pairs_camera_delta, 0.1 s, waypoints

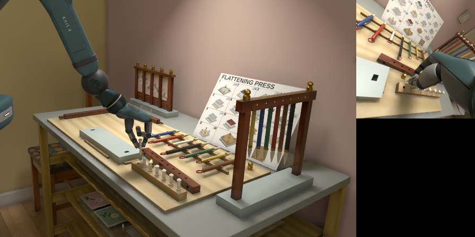R -117 78 1038, 5 96 29, 97 -11 21, 0, tips 15 37 124, 16 56 125, 7 44 66. Base. Camera 462, 5 -96 -28

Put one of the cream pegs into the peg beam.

position x=+20 y=-12 z=+46 rotation rx=-0.9 ry=-5.4 rz=+0.0 grip=+1 thumb thumb_x=+1 thumb_y=+7 thumb_z=-2 index index_x=+1 index_y=-6 index_z=-2 middle middle_x=+0 middle_y=+0 middle_z=+0 | base forward=+0 left=+0 turn_left=+0.0
